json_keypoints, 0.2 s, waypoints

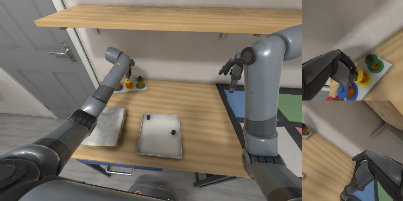R 556 -252 1092, 0 0 -100, 100 0 0, 96, tips 17 -13 122, 29 106 123, 6 107 125, -18 107 121. L 740 263 926, 0 -1 -100, -100 -7 0, 12, tips 17 -33 122, 25 -61 124, 6 -62 124, -14 -42 56. Base. Head 9 49. Camera 128 12 1401, 65 10 -75, 15 -99 0
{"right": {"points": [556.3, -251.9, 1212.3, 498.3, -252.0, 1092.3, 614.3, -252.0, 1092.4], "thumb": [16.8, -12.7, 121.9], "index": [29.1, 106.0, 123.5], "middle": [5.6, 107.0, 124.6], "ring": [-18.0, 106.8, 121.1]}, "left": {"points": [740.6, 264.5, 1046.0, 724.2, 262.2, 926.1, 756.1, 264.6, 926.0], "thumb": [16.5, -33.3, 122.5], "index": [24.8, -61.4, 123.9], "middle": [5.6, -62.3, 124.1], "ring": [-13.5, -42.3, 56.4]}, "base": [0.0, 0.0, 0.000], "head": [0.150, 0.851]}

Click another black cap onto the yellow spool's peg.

{"right": {"points": [556.1, -252.2, 1212.4, 498.1, -252.3, 1092.4, 614.1, -252.2, 1092.4]}, "left": {"points": [751.5, 274.5, 1035.7, 741.7, 273.2, 915.7, 762.1, 274.7, 915.8], "thumb": [19.6, -59.0, 111.6], "index": [23.8, -48.7, 119.1], "middle": [5.6, -48.5, 117.4], "ring": [-13.4, -42.4, 56.3]}, "base": [0.1, 0.0, -0.001], "head": [0.153, 0.851]}
